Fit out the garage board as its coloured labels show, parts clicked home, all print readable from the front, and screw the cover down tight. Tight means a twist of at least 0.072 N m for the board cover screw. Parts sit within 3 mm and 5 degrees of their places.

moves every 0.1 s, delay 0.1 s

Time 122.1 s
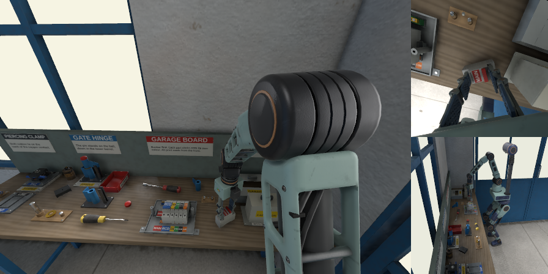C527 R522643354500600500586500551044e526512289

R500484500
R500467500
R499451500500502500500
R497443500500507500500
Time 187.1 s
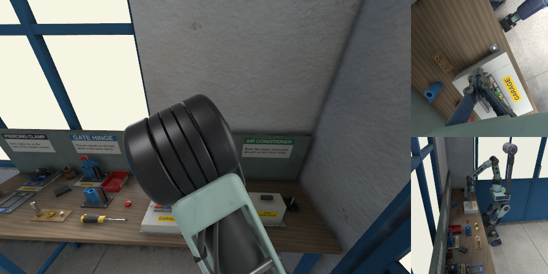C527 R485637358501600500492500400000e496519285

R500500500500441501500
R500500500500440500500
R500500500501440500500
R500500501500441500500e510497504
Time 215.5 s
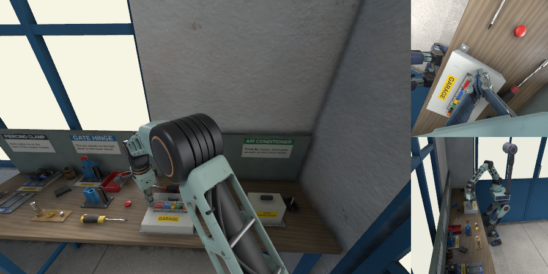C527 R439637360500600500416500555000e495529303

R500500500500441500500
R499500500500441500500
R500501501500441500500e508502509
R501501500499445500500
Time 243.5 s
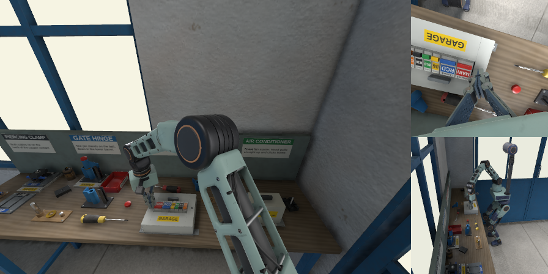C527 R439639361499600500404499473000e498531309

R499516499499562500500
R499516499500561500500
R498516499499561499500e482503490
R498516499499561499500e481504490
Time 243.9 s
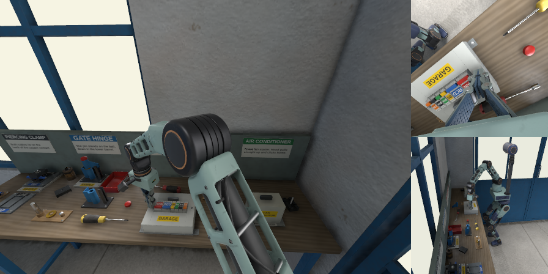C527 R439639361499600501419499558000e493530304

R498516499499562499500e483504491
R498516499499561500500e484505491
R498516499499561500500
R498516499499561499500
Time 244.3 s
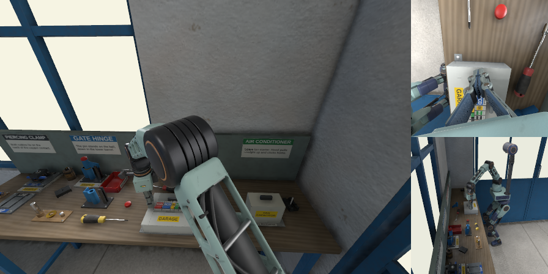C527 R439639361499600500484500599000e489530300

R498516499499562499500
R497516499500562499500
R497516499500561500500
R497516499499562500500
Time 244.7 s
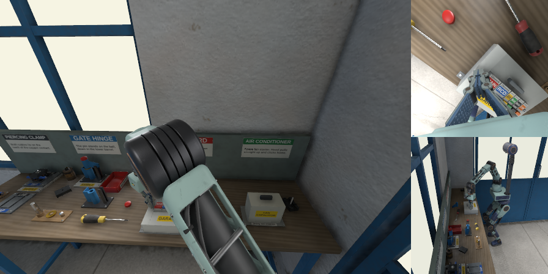C527 R439639361500600500575500566000e483531295

R497515499499561500500e481509490
R497515499499562499500e480510488
R497515499500562499500e481511489
R497515499499561500500e483511490
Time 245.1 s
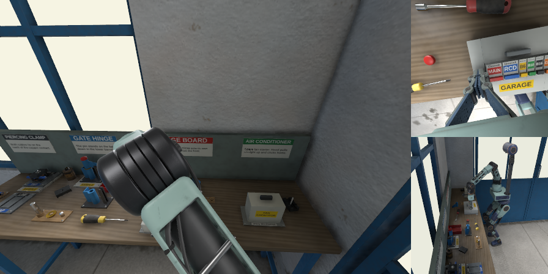C527 R439639361500600500600500494000e479533292

R497515499499561500500
R497515499499562499500
R497515499500562499500
R497515499500562500500
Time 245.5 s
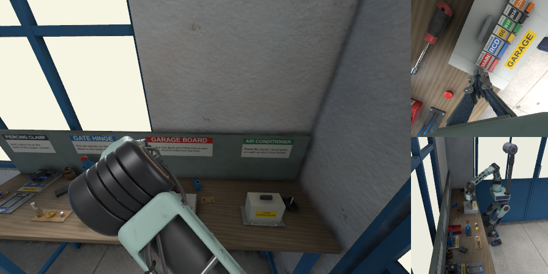C527 R439639361500600500548500412000e472537286

R497515498499561500500
R497515498499561500500e481517490
R496515498499562499500e478520488
R496515499499558499500e479521489
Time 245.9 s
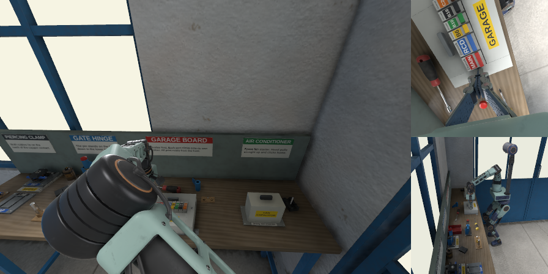C527 R439639361499600500461500408000e465541282

R495515499500536500500
R496515499500514500500
hold
hold
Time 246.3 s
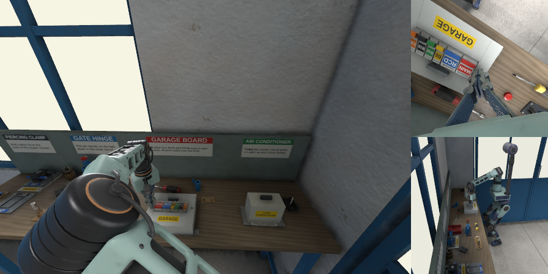C527 R439640361499600500426499432000e463544281

R496497499500499500511
R496482499500495500500
R498480500500483500500
R500489500500470500500
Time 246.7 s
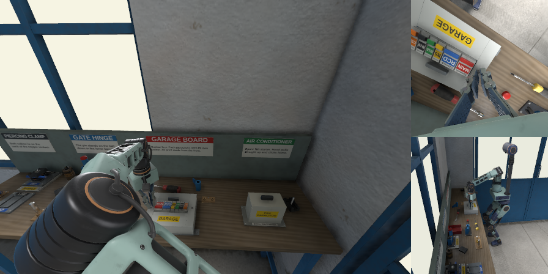C528 R439635360500600500431500428017e466541279

R499499500500464500500
R498501499500462500500e506494503
R500500499500462501500
R499500500500463501500
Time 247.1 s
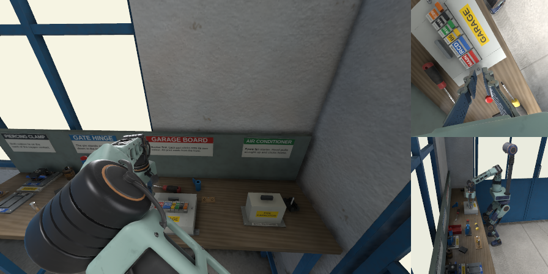C527 R439634360500600500471500404017e468539281

R500500500500462500500
R499502500501463500500
R499506500500468500500
R500510500500475500500
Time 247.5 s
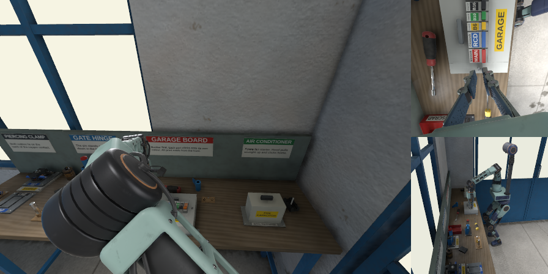C527 R438634359500600500533500406017e472535284

R500508500500486500500
hold
hold
R500500500500500500500
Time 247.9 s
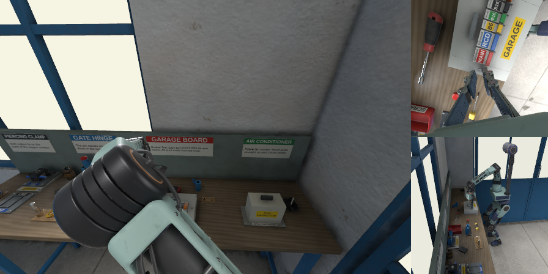C527 R438637359500600500549500413017e473535285

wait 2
R501501501
R502502502500500500483
R502503502
R501502501500496500500e498502499
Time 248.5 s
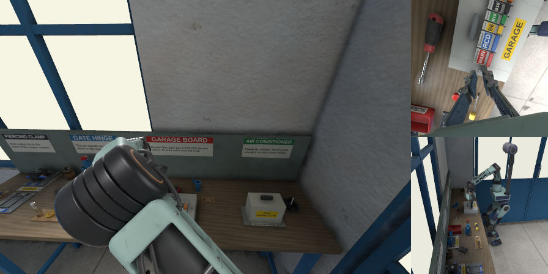C527 R439637360500600500549500413006e473536285

R500501500501475500500
R500501499501453500500
R501500500500443500500
R500500500500440500500
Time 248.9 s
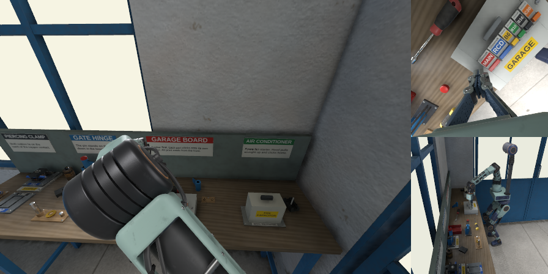C527 R439638360500600500589500454000e476533287

R500500500500440500500e512494509
R500500500500440500500
R500500500500440500500
R500500500500440500500
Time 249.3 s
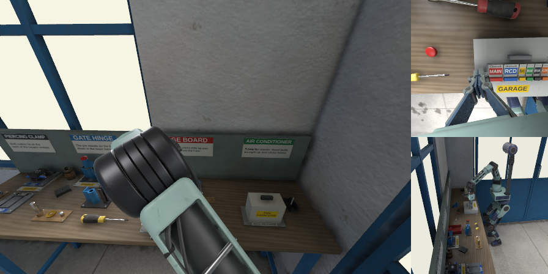C527 R439638360500600500595500531000e480531290

R500500500500440500500
R500501500500441500500e509498509
R500500500500441500500
R500500500500440500500
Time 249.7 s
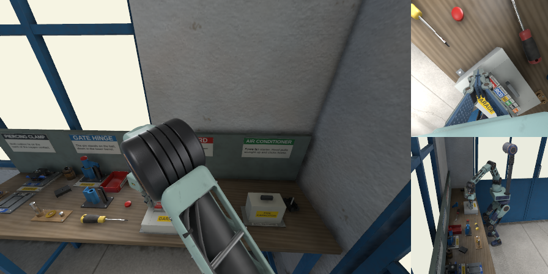C527 R439638360500600500524500597000e487530296

R500500500500441500500
R500500500500441499500
R500500500500441499500
R501501500500441500500e509500508
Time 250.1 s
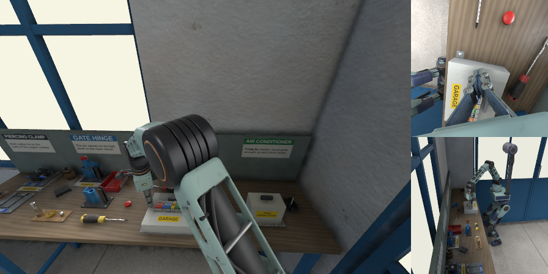C527 R439638360500600500440500580000e492529300

R501501500500440500500
R500500500500440500500
R500500500499441500500
R500501500499441500500
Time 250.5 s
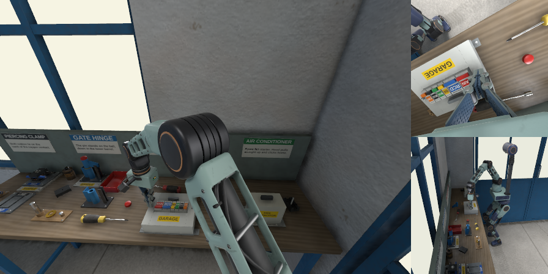C527 R439637360500600500400500502000e497529305

R500501500500441500500
R500501500500444500500
R500505500500465500500
R500509500500492500500e503504507
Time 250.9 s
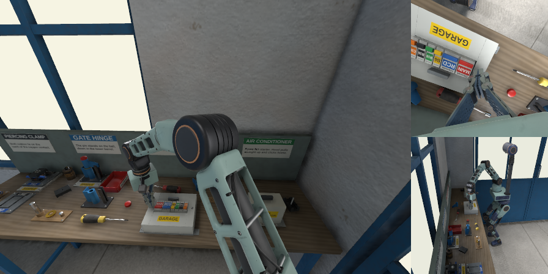C527 R439638360500600500425500434000e501531309

R500512499500523500500
R500514500500547500500
R500515499499559500500
R499515499499561500500
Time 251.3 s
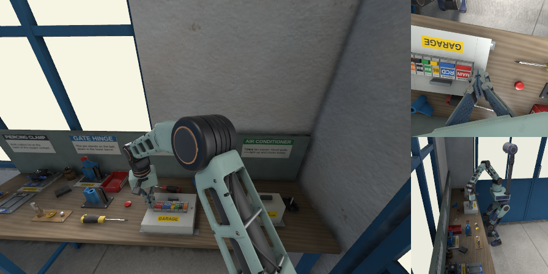C527 R438639361499600501404500472000e499531309

R499515499499561500500
R498515499500561500500e483502490
R498515499499561500500e482503489
R498515499499561499500
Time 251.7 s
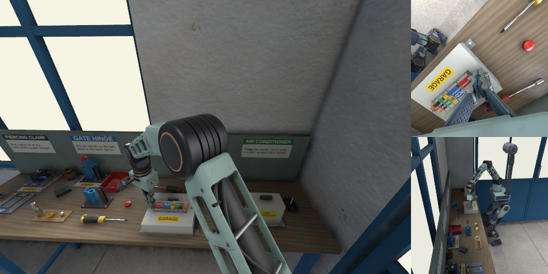C527 R439639361499600501426499567000e493530303

R498515499499561499500
R498515499500562500500
R498515499500561500500
R497515499499561500500
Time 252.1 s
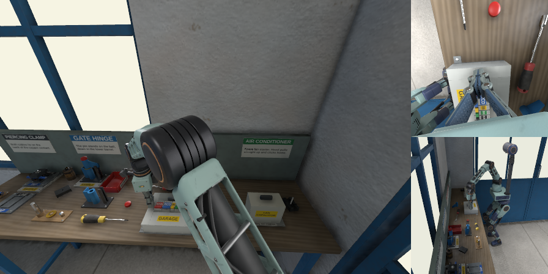C527 R439639361499600501506499600000e488530299

R497515499499561500500
R497515500499561500500e482507490
R497514500499562500500e481508489
R497514499500562500500
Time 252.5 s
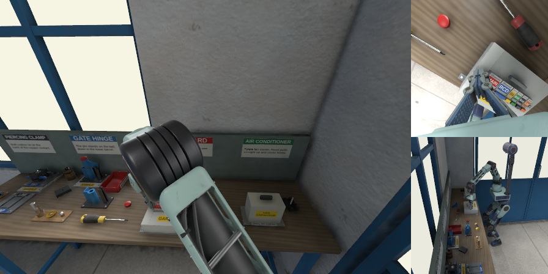C527 R439639361499600500575501566000e484531296

R497514499500561499500
R497514499499562500500
R497514500499561500500
R497514500500561500500
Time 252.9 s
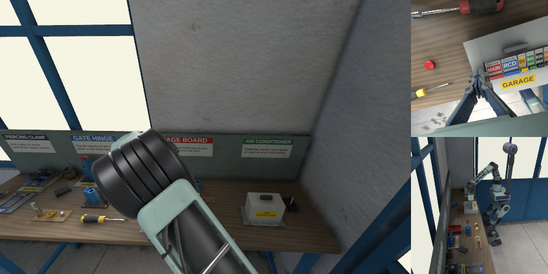C527 R439639361499600500596501472000e477533290

R497514500500561500500e481512489
R497514500500561500500e480513489
R497514500499561500500e482514490
R497514499499561500500
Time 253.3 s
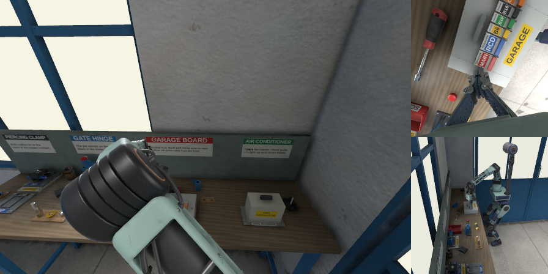C527 R439640361499600500539500408000e471537286

R497514499499562500500
R497514499499561500500
R497514499500561499500e480519488
R496514499500557499500e478521487
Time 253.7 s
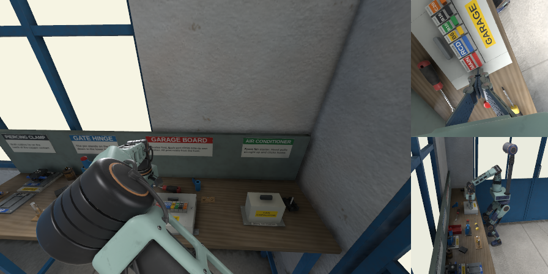C527 R439639361499600500462499408000e467540283

R495514499500536500500e485515492
R495513500500515500500
hold
hold
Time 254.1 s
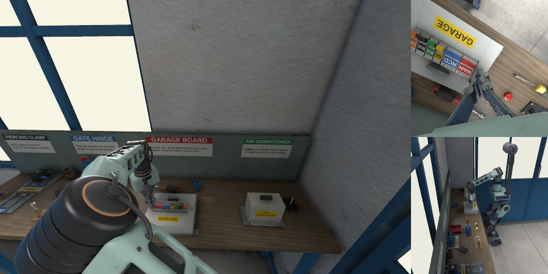C527 R439640361500600500427500432000e462545280

R496504500
R496495499500496501500
R496494499500475501500
R500495500500453500500
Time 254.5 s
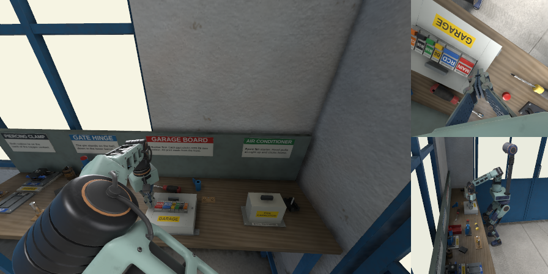C528 R439638360500600500432500427000e464544279

R500499501500444500500
R500500501500441500500e512490507
R500500500500440500500
R500500500500440500500
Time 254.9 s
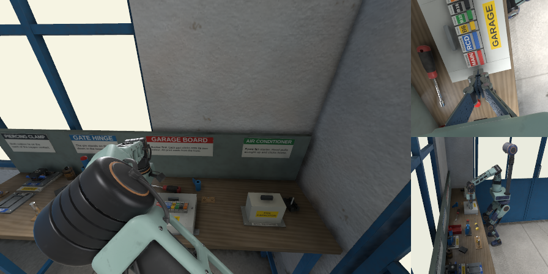C527 R439638360500600500509500400000e469539282

R500500500500440501500
R500500500500440501500
R500500500500440500500e511493508
R500500500501441500500
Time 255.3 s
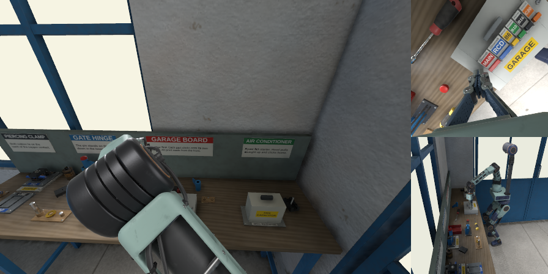C528 R439638360500600500589500455000e476534287

R500501500500440500500
R501500500500440500500
R500501500500440500500
R500500500500440500500e510496508
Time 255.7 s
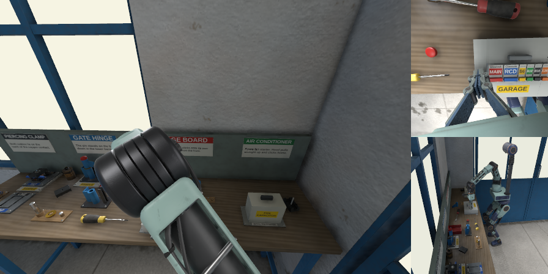C528 R439638360500600500595500531000e480532290

R500500500500441500500
R500501500500441500500
R500501500500441500500
R500500500500440500500
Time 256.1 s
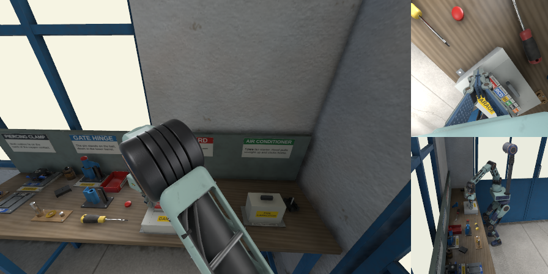C527 R439638360500600500535500594000e485530294

R500500500500441500500
R501500500500441500500e509499508
R500500500500441500500
R500501500500440500500
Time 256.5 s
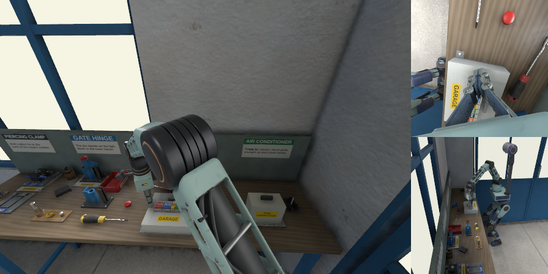C527 R439638360500600500439500579000e491529300

R500501500500440500500
R500501500500441500500
R500500500500441500500
R501500500500441499500e509502508
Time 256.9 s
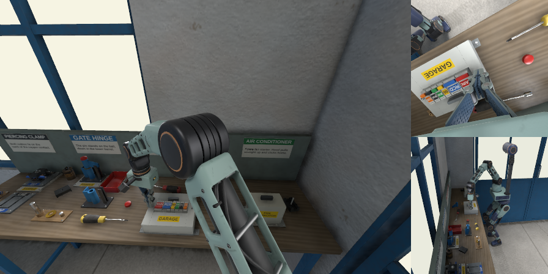C527 R439638360500600500400500503000e497529305

R501500500500440499500
R500502499500445500500
R500506501500465500500e510504512
R500510500500492500500e504505510
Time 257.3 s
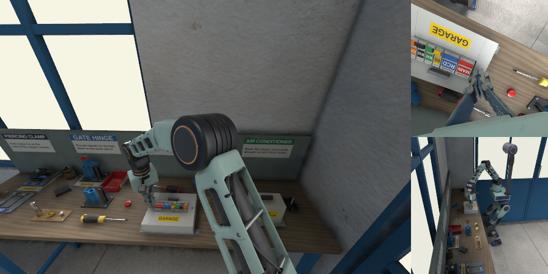C527 R439639360500600501425500434000e501530309

R499512500500523500500e496503502
R499515500500547501500e489503496
R499516500499559500500e486502493
R499516499499561500500e485503492
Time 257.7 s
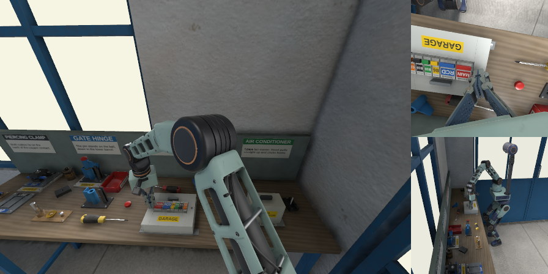C527 R438639361499600501401499484000e497531308

R499516499499561500500e485503491
R498516499499562500500e484503491
R498516499499562500500
R497516499499561500500
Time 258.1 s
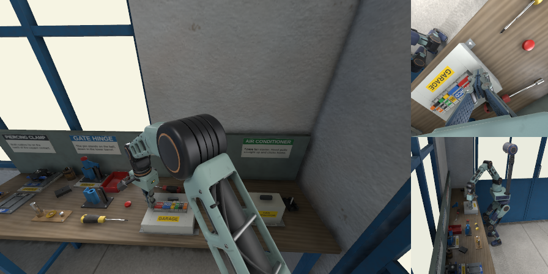C527 R439639361499600500419499558000e494530304

R497516499500561499500
R497516499499562499500
R497516499499562500500
R497515499500561500500e483506490
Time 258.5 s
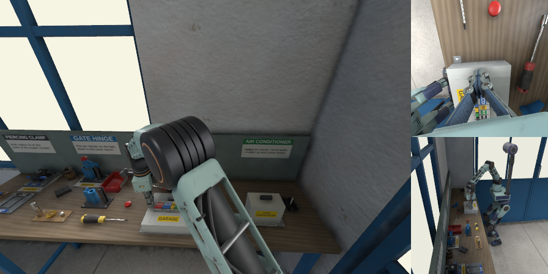C527 R439639361500600500495500600000e489530300

R497515500500561500500e482507489
R497515500500561500500e482507490
R497515500499561500500e483508491
R497515499499562500500
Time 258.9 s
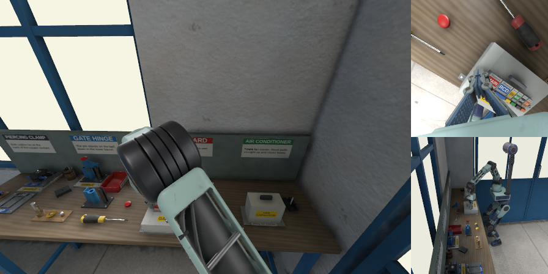C527 R439639361500600500581500558000e482532294

R497515499500562500500
R497515499500562500500
R497515500499561500500
R497515500499562500500e480513490
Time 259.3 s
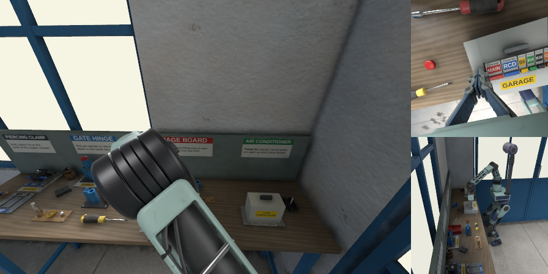C527 R439639361499600500596501472000e477533290

R496515500500561499500
R496515499500562499500
R496515499500561500500
R497515500500561500500
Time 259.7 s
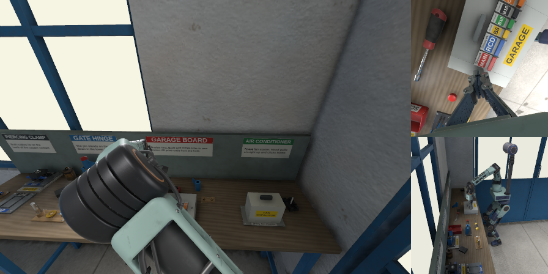C527 R439639361500600500548500413000e472536287

R497515499499562500500
R497515499499561500500e482517490
R496515499500561500500e479520488
R496514499500557500500e479521488
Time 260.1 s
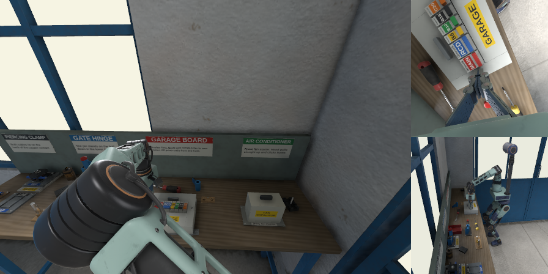C527 R439639361500600500452500412000e465542282

R495514500500537500500
R496514500500515500500
hold
hold
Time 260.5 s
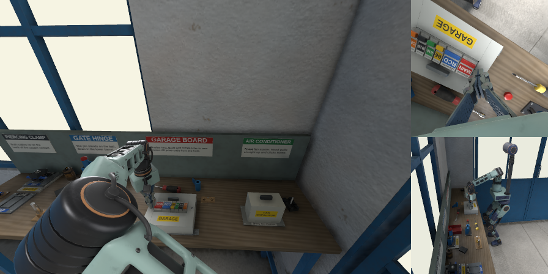C527 R439640361499600500427500432000e462545280

R496496499500499500511
R496481499499496500500
R498480500500483500500
R500490500501470500500
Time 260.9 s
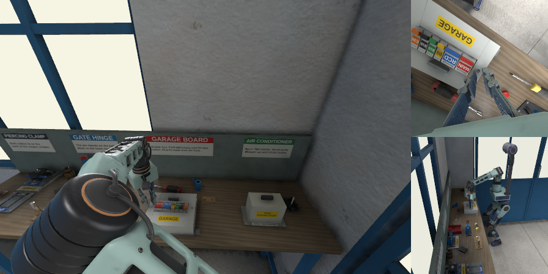C527 R439634360500600500435500424017e465542279

R498499500500463500500
R499500500500462500500
R499500500500462501500e507493504
R500500499500462500500
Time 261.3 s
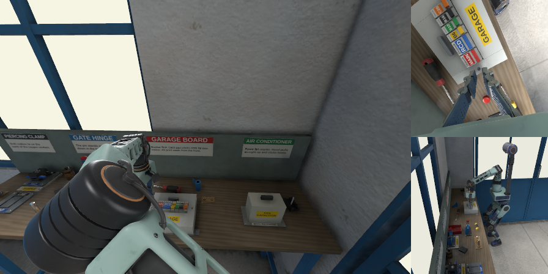C527 R439634360500600500486500401017e468538281

R499500500500463500500
R499501500500463500500
R500506500500468500500
R500510499500475500500
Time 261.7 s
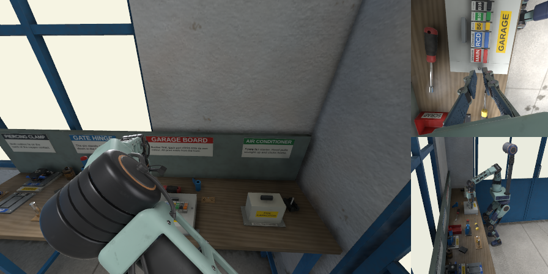C527 R438635360500600500539500408017e472536283

R500508500500487500500
R500503500500496500500
hold
hold
